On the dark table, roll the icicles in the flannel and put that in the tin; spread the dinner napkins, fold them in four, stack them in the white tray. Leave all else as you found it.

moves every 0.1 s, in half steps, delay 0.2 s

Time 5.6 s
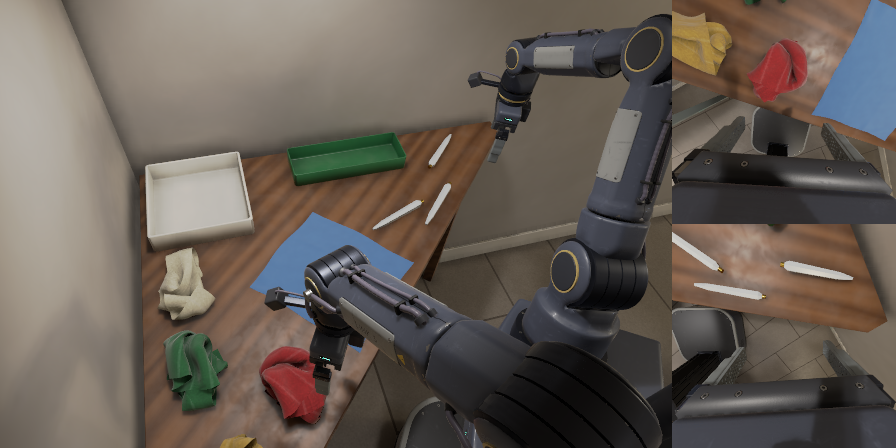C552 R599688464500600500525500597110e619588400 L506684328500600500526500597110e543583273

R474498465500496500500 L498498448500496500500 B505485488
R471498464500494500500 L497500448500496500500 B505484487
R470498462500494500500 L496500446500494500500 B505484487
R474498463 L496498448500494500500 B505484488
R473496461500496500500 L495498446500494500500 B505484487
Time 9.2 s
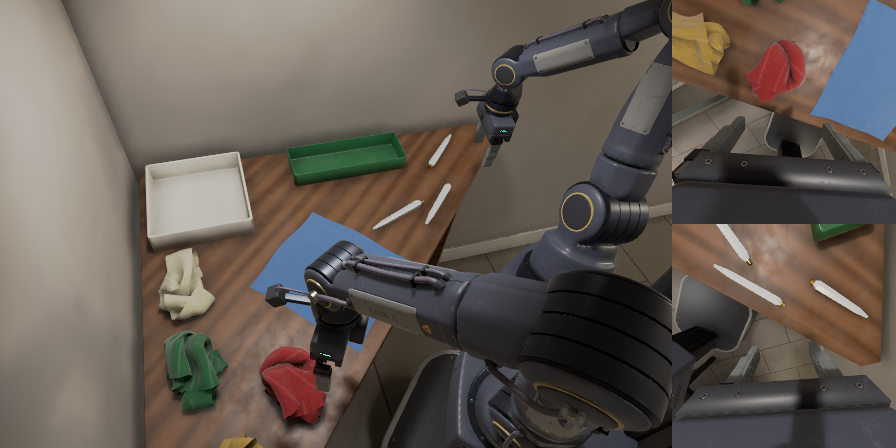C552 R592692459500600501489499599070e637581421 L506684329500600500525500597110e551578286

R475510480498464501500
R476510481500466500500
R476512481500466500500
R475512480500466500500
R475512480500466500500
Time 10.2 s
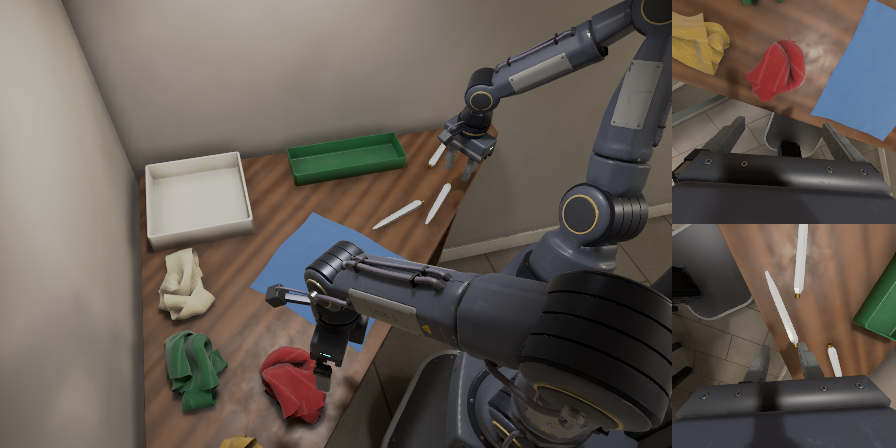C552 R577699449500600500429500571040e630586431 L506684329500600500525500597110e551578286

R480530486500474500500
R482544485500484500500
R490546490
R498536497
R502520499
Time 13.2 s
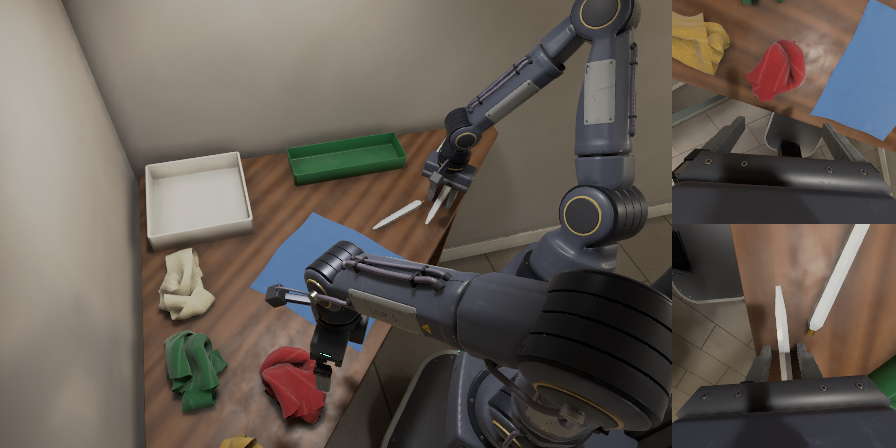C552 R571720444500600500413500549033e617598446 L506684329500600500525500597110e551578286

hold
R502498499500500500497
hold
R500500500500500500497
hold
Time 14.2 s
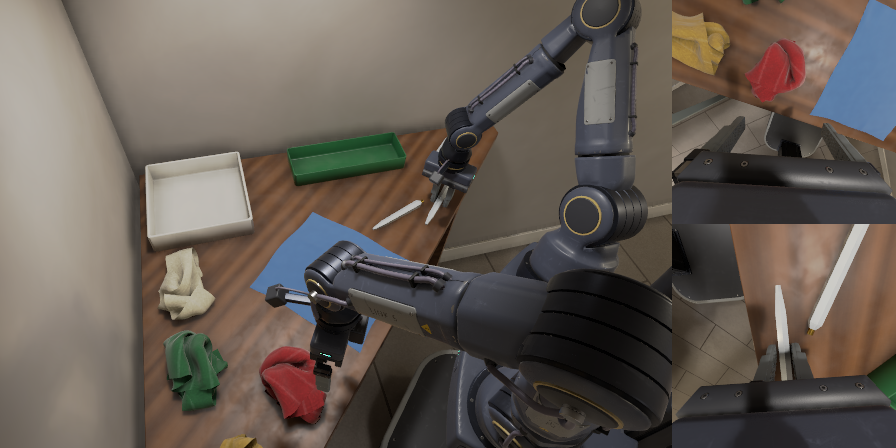C552 R571720445500600500413500549022e618598446 L506684329500600500525500597110e551578286

hold
hold
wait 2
R499484498
R498468497
R495452491
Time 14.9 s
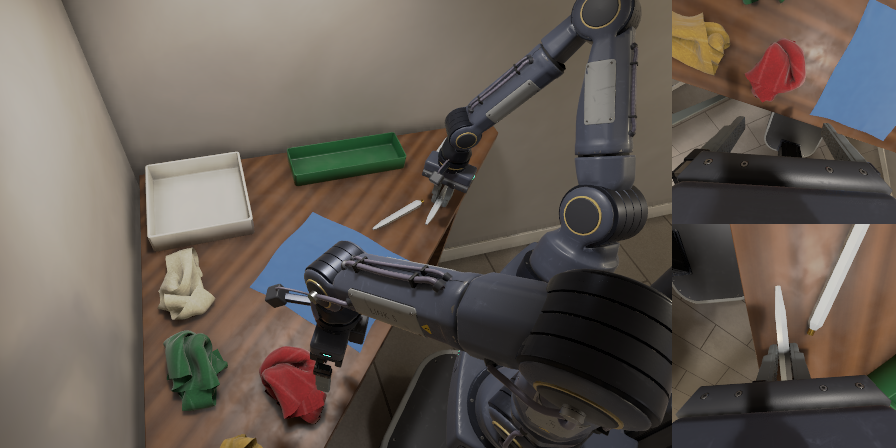C552 R571720445500600500413500549017e618598446 L506684329500600500525500597110e551578286

R490446483
R474456466
R457470453
R446484441
R440494435
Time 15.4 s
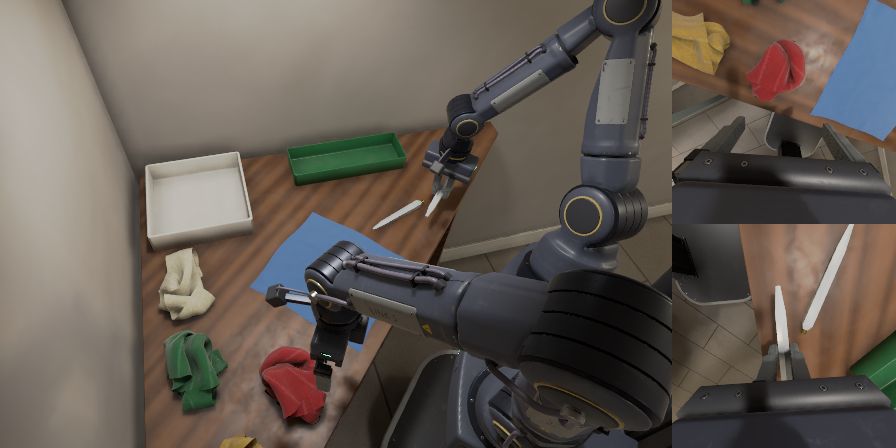C552 R568709441500600500413500549017e621592440 L506684329500600500525500597110e551578286

R439498433
R438500431
R439500433
R440498435e435520495
R439498433e435522491
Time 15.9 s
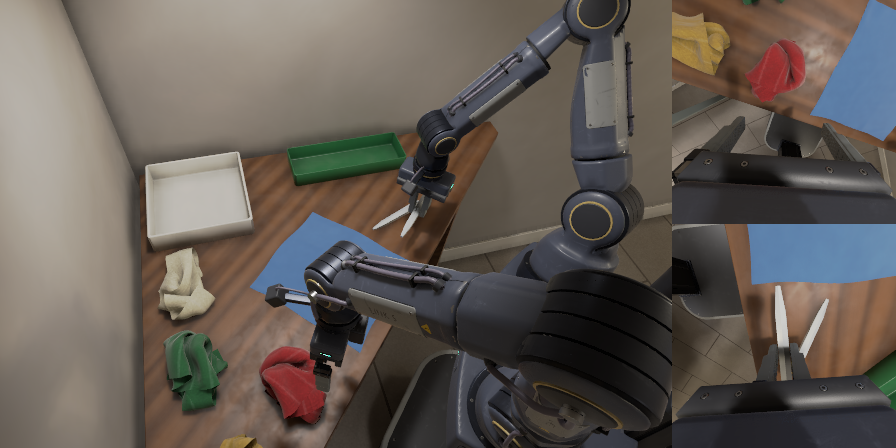C552 R552707423500600500413500549017e606594439 L506684329500600500525500597110e551578286

R438498431e433522483
R439498433
R439500433
R439500433
R440500435
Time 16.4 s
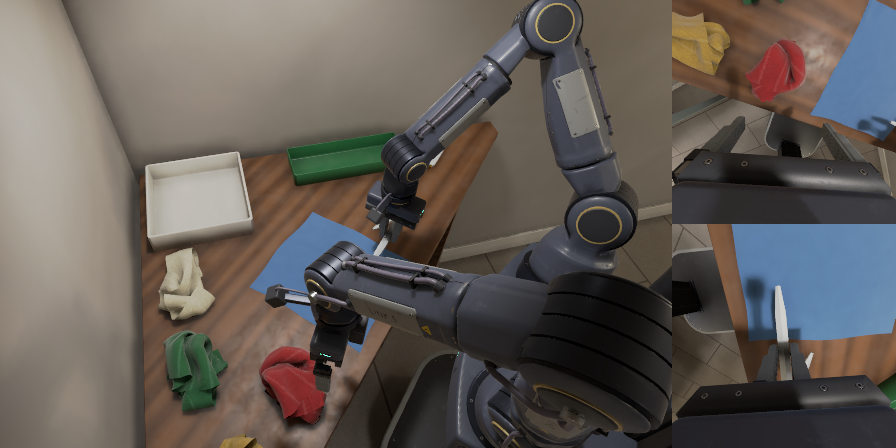C552 R534707405500600500413500549017e588600435 L506684329500600500525500597110e552578285

R451506445
R463514459
R474522471
R485526481
R494532490
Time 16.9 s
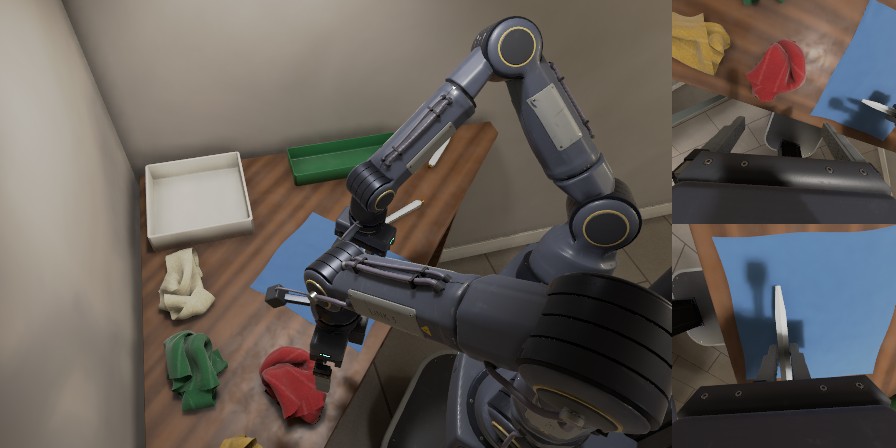C552 R520709389500600500413500549017e572606427 L506684329500600500525500597110e552578285

R500534496
R501532497
R501526497
R502514499
hold
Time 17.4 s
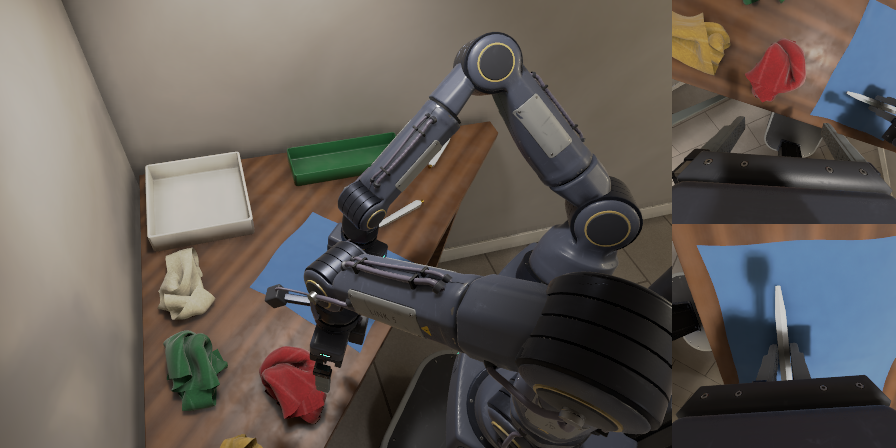C552 R517717386500600500413500549017e566611424 L506684329500600500525500597110e552578285

hold
R502500499500500500519
hold
hold
hold
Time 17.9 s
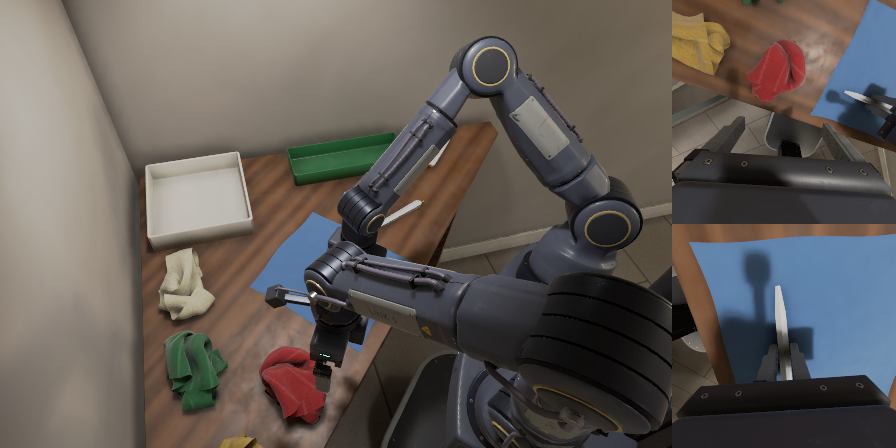C552 R517720386500600500413500549017e565612424 L506684329500600500525500597110e552578285

hold
hold
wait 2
R501482502
R501464502
R506452506e523480512
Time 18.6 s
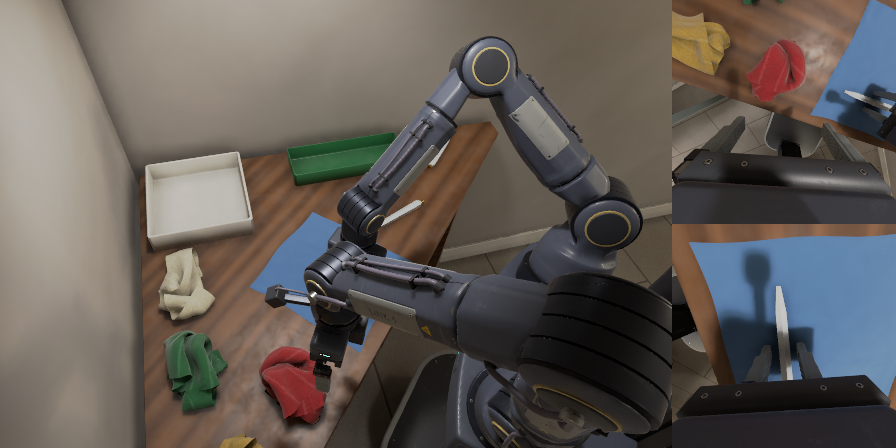C552 R517718386500600500413500549036e565611424 L506684329500600500525500597110e552578285

R513448515500502500500
R527462540500510500500
R540478563500518500500
R548492576500522500500
R551496579500522500500
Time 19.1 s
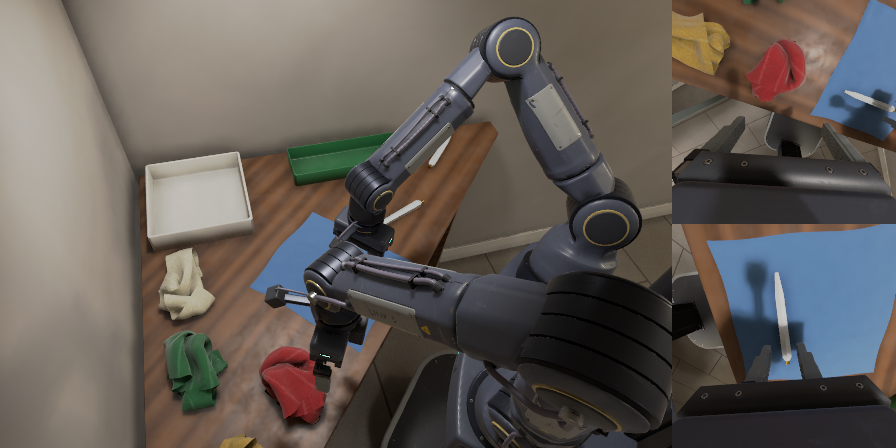C552 R522708394500600500416500555036e576604429 L506684329500600500525500597110e551578286

R552498581500520500500
R552500581500520500500
R551500579500520500500
R551500579502522499500
R548502574502520499500e551494522
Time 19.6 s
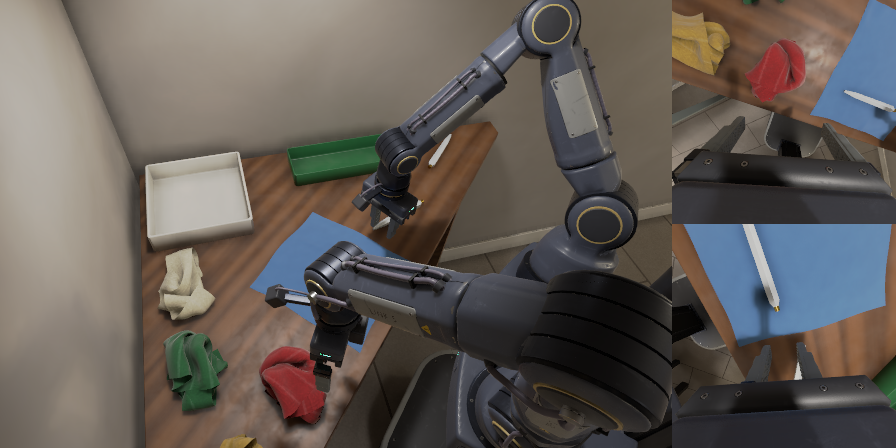C552 R535708414500600500428500569036e589599436 L506684329500600500525500597110e551578286

R545506568500518500500
R533516550500514500500
R519526530
R512534516500502500500
R507536508
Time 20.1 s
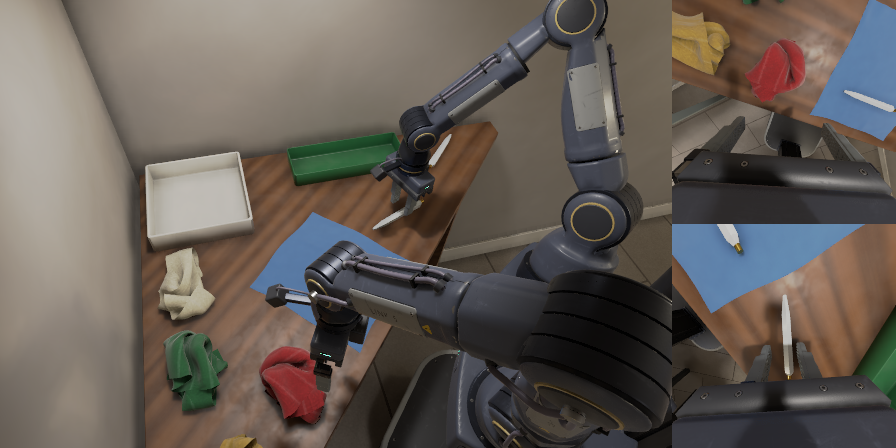C552 R545710431500600500440500580036e602597441 L506684329500600500525500597110e551578286

R504536503
R503530501
R502516499
hold
hold
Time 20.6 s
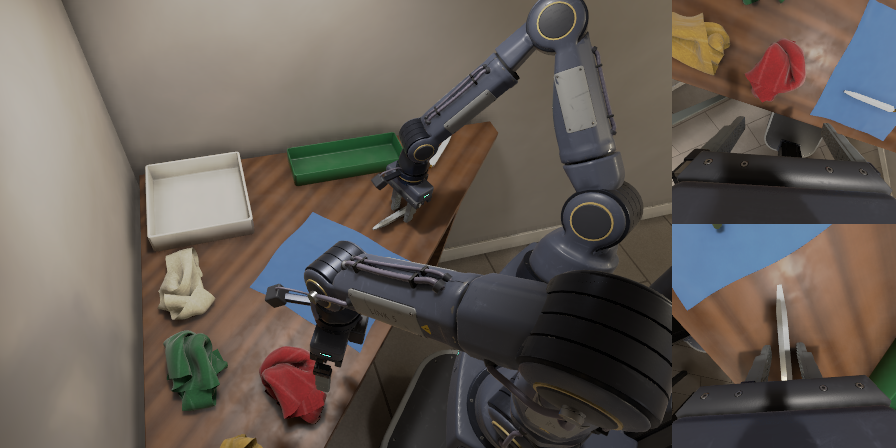C552 R547720433500600500440500580036e597602444 L506684329500600500525500597110e552578286

hold
R500498500500500500497
R500498500500500500496
R502498499
hold
R502498499500500500497
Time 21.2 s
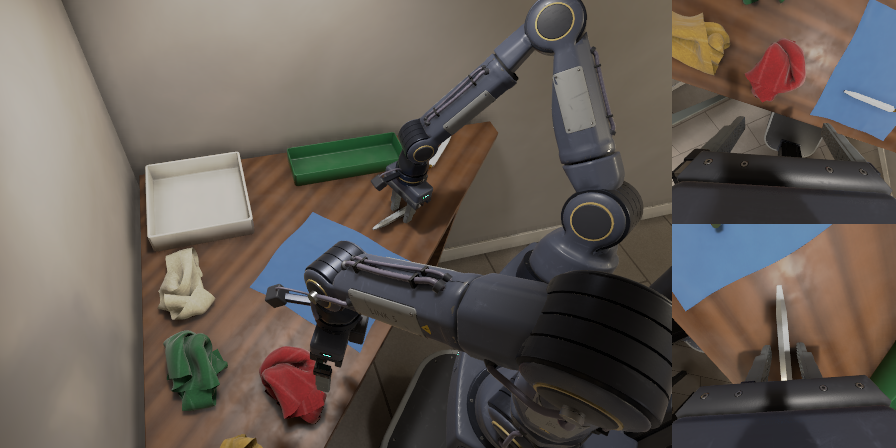C552 R547720433500600500440500580036e597602444 L506684329500600500525500597110e552578286

hold
R502500499500500500497
hold
R502498499500500500497
hold
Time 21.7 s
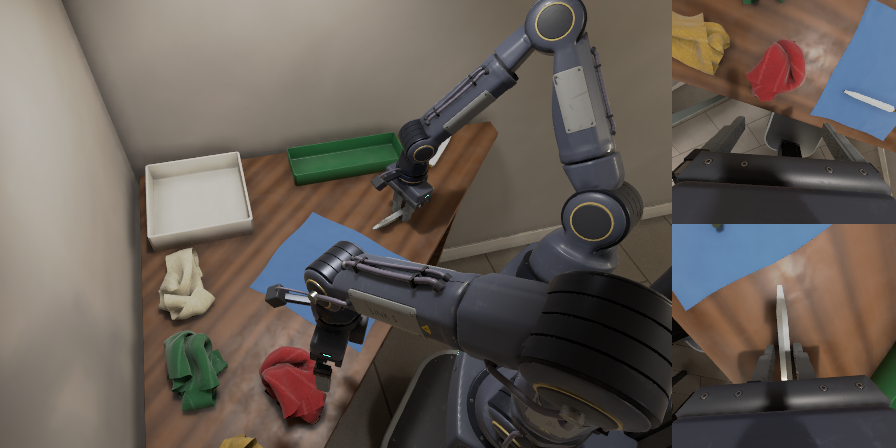C552 R547720433500600500440500580026e597602444 L506684329500600500525500597110e552578286

R502498499500500500497
hold
R500500500500500500497
hold
R502498499500500500497
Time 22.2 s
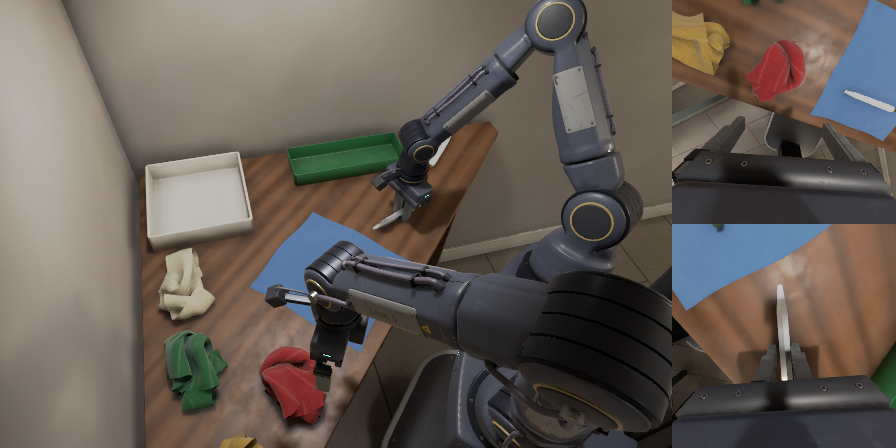C552 R547720433500600499440500580017e597602444 L506684329500600500525500597110e552578286

hold
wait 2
R499484498
R498468497
R493452492
R488446484
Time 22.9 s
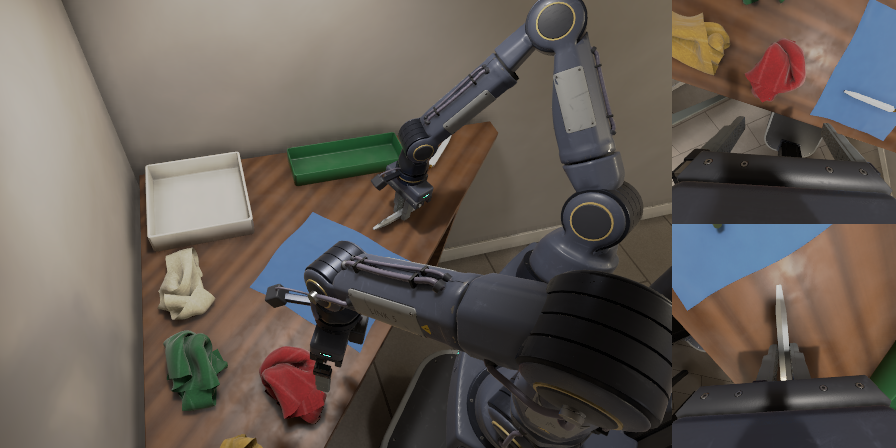C552 R547719433500600499440501580017e598602444 L506684329500600500525500597110e552578286

R472456467500492500500
R461472451502484499500
R449486437500482500500
R444494428500480500500
R443498427500480500500
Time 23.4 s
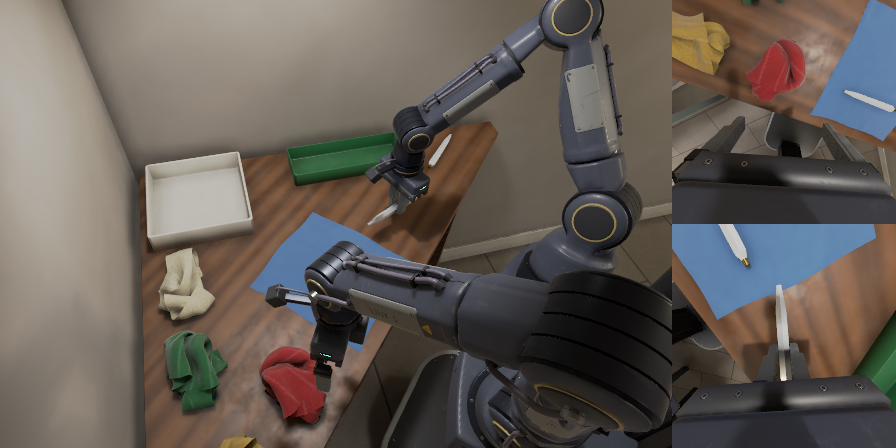C552 R539707425500600500434500575017e596598439 L506684329500600500525500597110e551578286

R443498427501480502500
R444498428501480502500e441526481
R443500427498480501500
R444502428498480501500
R450502436500480500500
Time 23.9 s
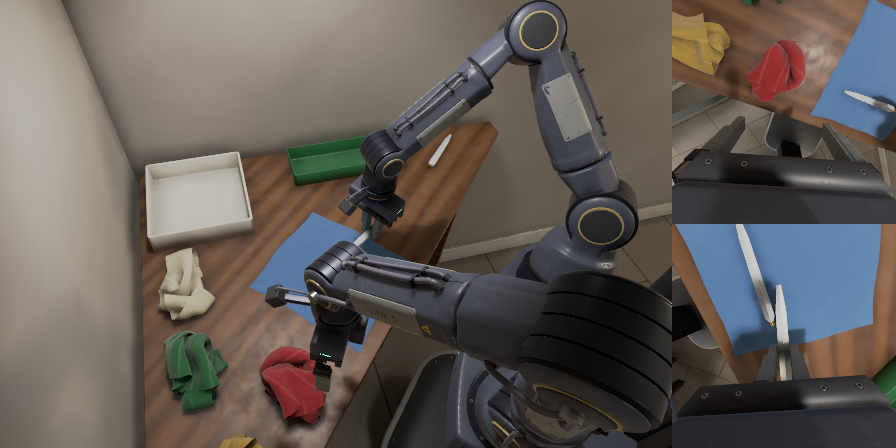C552 R525707407500600500422500563017e582602434 L506684329500600500525500597110e552578286

R459508447501484502500
R473516465501490502500
R485524478498494501500
R491528489
R497530495
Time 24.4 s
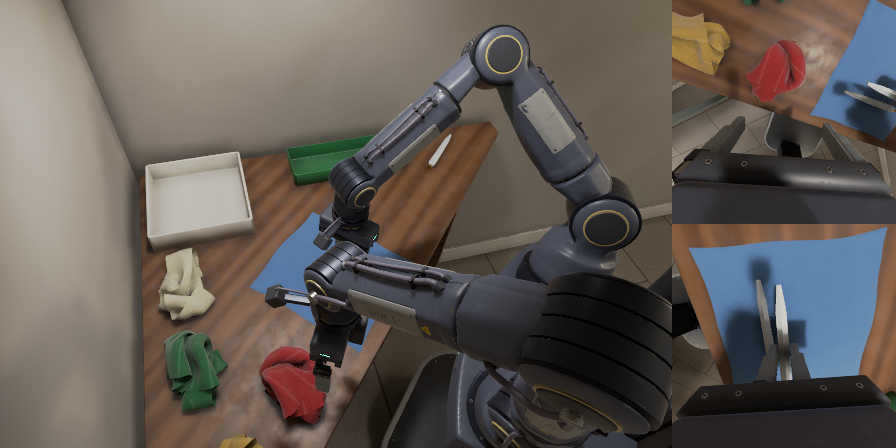C552 R511710391500600500413500549017e567610426 L506684329500600500525500597110e552578285

R501530497
R502528499
R502524499
R502514499
hold
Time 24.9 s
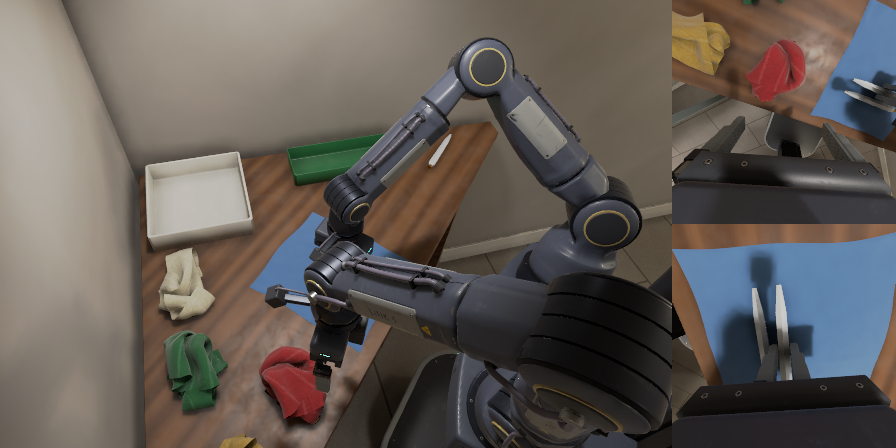C552 R511718390500600499413500549017e563615426 L506684329500600500525500597110e552578285

hold
hold
R500498500502500499504
hold
hold
R503500501
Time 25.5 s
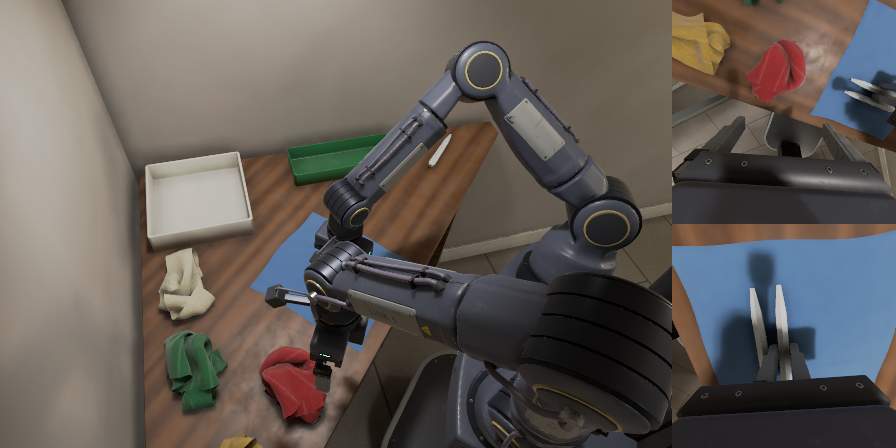C552 R510719389500600500413500549017e563615425 L506684329500600500525500597110e552578285

hold
hold
hold
R502488499
R502480499
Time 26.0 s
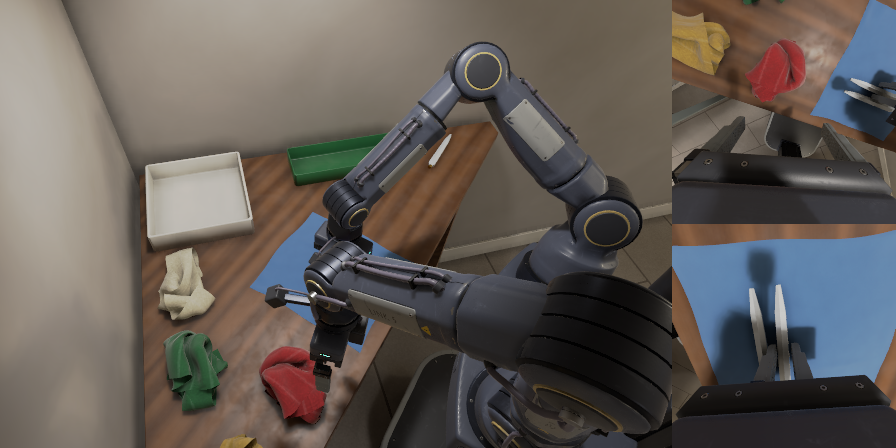C552 R510720389500600500413500549021e563615425 L506684329500600500525500597110e552578285

R503478501
R501480502
R500486500
hold
hold
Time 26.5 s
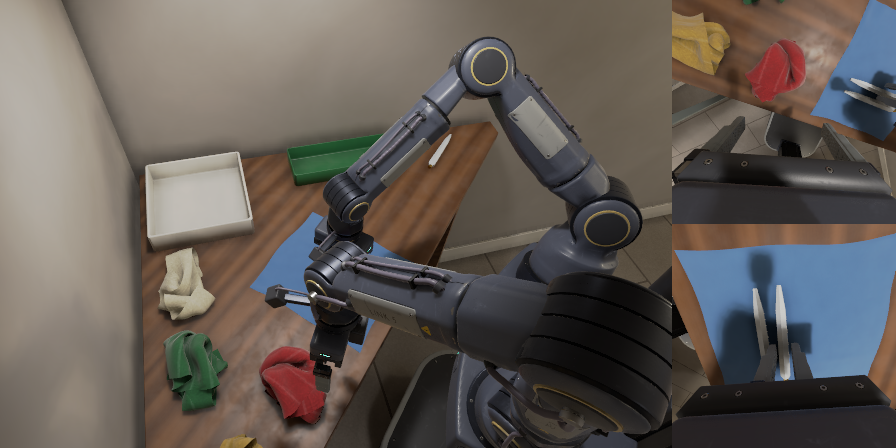C552 R510715390500600500413500549021e565613425 L506684329500600500525500597110e552578285

hold
R503500501498500501539
hold
hold
R502498499
hold
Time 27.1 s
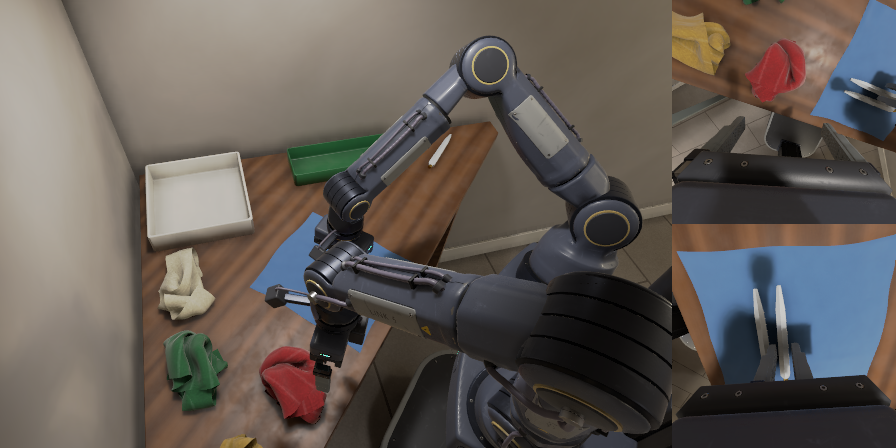C552 R510715390500600499413500549022e565613426 L506684329500600500525500597110e552578285

hold
hold
hold
R505498497
R511496496
R515498494
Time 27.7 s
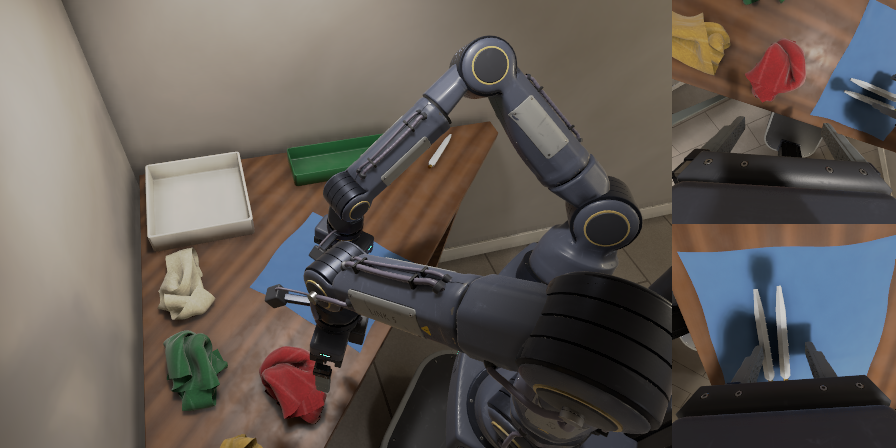C552 R510715389500600499413500549060e565613426 L506684329500600500525500597110e552578285

R514502492
R512506493
R508512498
R504518500
R503518501
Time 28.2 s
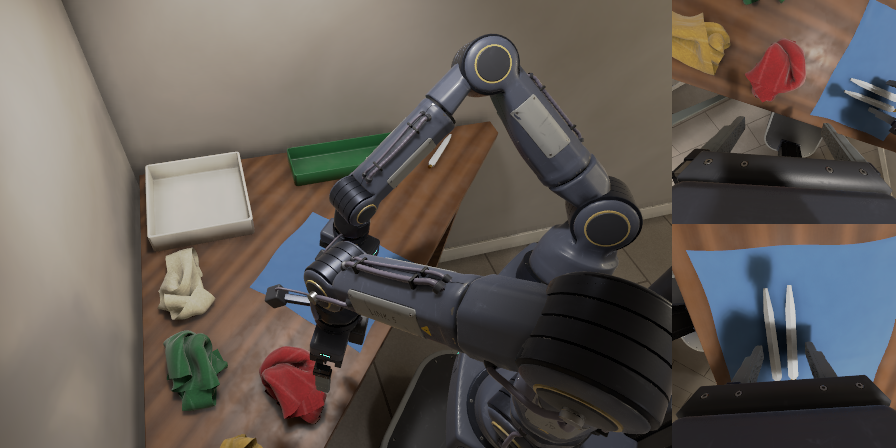C552 R513716388500600500413500549060e566611425 L506684329500600500525500597110e552578285

R502512499
R502504499
hold
hold
R503498501500500500497
R503498501500500500496
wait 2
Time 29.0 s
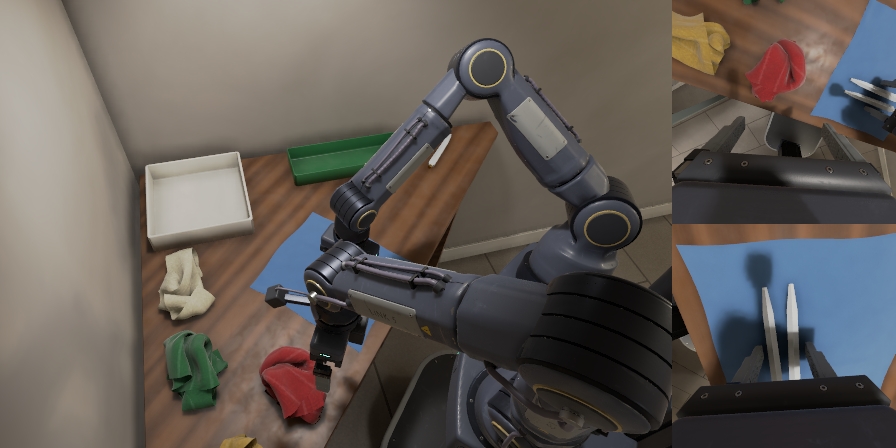C552 R514719388500600500413500549060e564613425 L506684329500600500525500597110e552578285

hold
R502500499501500502497
hold
R502498499500500500497
hold
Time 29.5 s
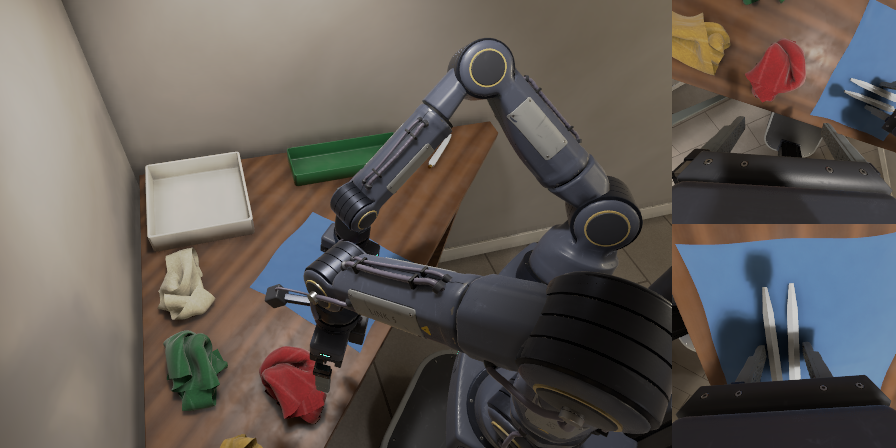C552 R514719388500600500413500549053e564613425 L506684329500600500525500597110e552578285

R500498500500500500497
hold
R503500501500500500497
hold
R503498501500500500497
